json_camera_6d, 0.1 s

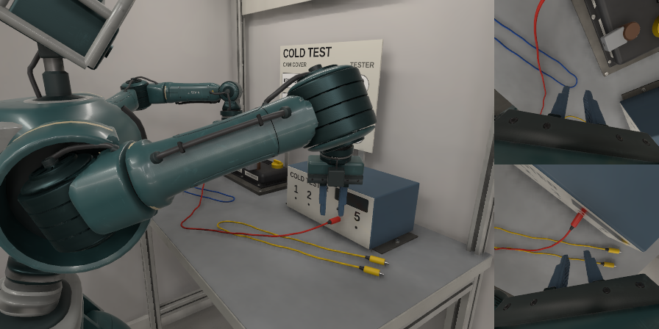R 188 99 758, 4 92 39, 99 2 -15, 28. L -45 -18 1080, 2 98 22, 99 2 -16, 28. Base. Camera 424, -1 -96 -29
{"right": {"position": [0.188, 0.099, 0.758], "rotation": [0.150, -0.387, 0.910, 0.988, 0.024, -0.153], "gripper": 0.028}, "left": {"position": [-0.045, -0.018, 1.080], "rotation": [0.156, -0.216, 0.964, 0.988, 0.016, -0.156], "gripper": 0.028}, "base": [0.000, 0.000, 0.000]}

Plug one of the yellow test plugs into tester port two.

{"right": {"position": [0.197, 0.104, 0.745], "rotation": [-0.001, -0.338, 0.941, 1.000, -0.024, -0.007], "gripper": 0.028}, "left": {"position": [-0.028, -0.006, 1.050], "rotation": [0.003, -0.149, 0.989, 0.999, -0.036, -0.008], "gripper": 0.028}, "base": [0.000, 0.000, 0.000]}
